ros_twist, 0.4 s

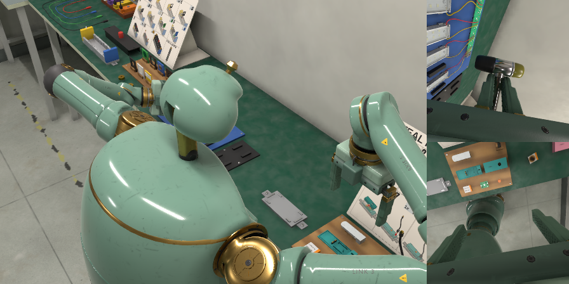R 345 -223 329, 0 0 -100, 0 -100 0, 110. L 412 566 124, 91 -35 -23, 31 19 93, 13. Base. Camera -247 -644 1041, 41 66 -63, 83 -56 -4

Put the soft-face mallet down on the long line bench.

right_twist: {linear: {x: 0.000, y: 0.000, z: 0.000}, angular: {x: 0.00, y: 0.00, z: 0.00}}
right_gripper: {position: 0.110}
left_twist: {linear: {x: 0.117, y: -0.145, z: -0.037}, angular: {x: 0.47, y: 0.36, z: 0.21}}
left_gripper: {position: 0.000}
cmd_vel: {linear: {x: 0.000, y: 0.000}, angular: {z: 0.000}}
